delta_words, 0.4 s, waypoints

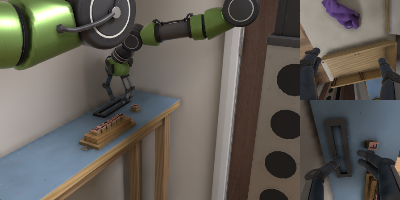R -111 438 1136, 1 100 0, 88 -1 -47, 32, tips 0 -25 146, 12 24 146, -12 24 146. L -378 265 294, -4 100 0, -64 -3 77, 126, tips 0 75 145, 12 -74 147, -12 -74 147. Base. Camera 484, 0 37 93, 100 0 0

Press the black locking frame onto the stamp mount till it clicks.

R down 10 near 2 open 1t500499500i500500500m500500500 L right 0 tipaway 0 B500500500
